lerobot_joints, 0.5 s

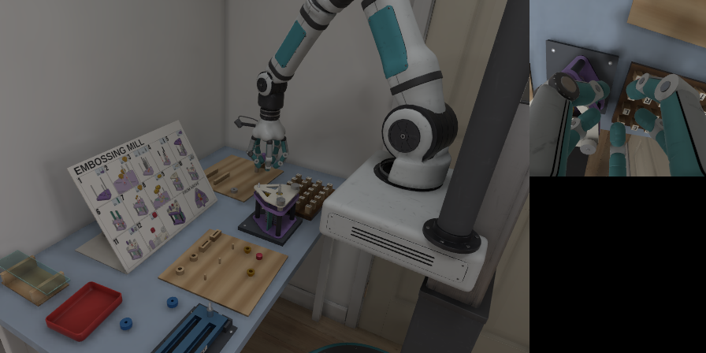R joints 15 25 119 0 36 110, 498 -117 175, 0 0 -100, -58 -81 0, 39, tips 0 -27 146, 26 -8 146, 16 23 146, -16 23 146, -26 -8 147. Torso joints 721. Base. Camera -65 792 686, 47 -75 -46, -83 -55 5
{"j1.pos": 15.1, "j2.pos": 24.9, "j3.pos": 119.3, "j4.pos": 0.1, "j5.pos": 35.6, "j6.pos": 110.4, "grip.pos": 25, "thumb_x.pos": 0.0, "thumb_y.pos": -27.4, "thumb_z.pos": 146.5, "index_x.pos": 26.4, "index_y.pos": -8.0, "index_z.pos": 146.5, "middle_x.pos": 15.8, "middle_y.pos": 22.7, "middle_z.pos": 146.2, "ring_x.pos": -16.4, "ring_y.pos": 22.7, "ring_z.pos": 146.1, "little_x.pos": -26.3, "little_y.pos": -8.3, "little_z.pos": 146.6, "t1.pos": 721.2, "forward.pos": 0.0, "left.pos": 0.0, "turn_left.pos": 0.0}

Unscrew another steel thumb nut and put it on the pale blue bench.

{"j1.pos": 17.4, "j2.pos": 12.8, "j3.pos": 136.6, "j4.pos": 0.0, "j5.pos": 30.5, "j6.pos": 156.3, "grip.pos": 25, "thumb_x.pos": 0.0, "thumb_y.pos": -26.7, "thumb_z.pos": 147.0, "index_x.pos": 26.5, "index_y.pos": -8.0, "index_z.pos": 146.4, "middle_x.pos": 15.9, "middle_y.pos": 22.8, "middle_z.pos": 146.2, "ring_x.pos": -16.6, "ring_y.pos": 22.7, "ring_z.pos": 146.1, "little_x.pos": -26.5, "little_y.pos": -8.2, "little_z.pos": 146.6, "t1.pos": 721.2, "forward.pos": 0.0, "left.pos": -0.1, "turn_left.pos": 0.0}
